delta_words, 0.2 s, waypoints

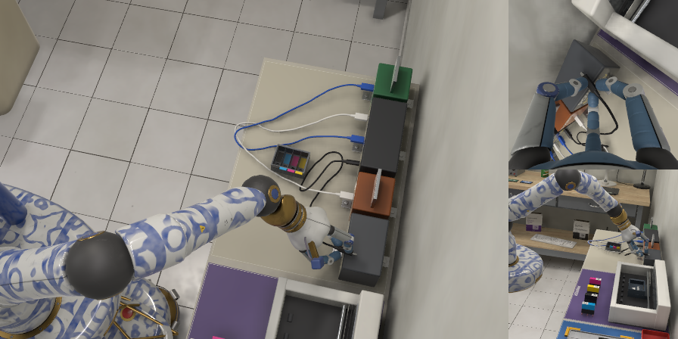R 128 1203 387, 62 77 -15, -76 63 15, 14, tips 0 -18 145, 11 6 144, -12 7 145. Base. Camera 1303, -3 90 43, 100 4 0

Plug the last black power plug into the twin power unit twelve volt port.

R right 1 down 3 near 1 tipaway 0 close 14t500503499i499499500m503498499
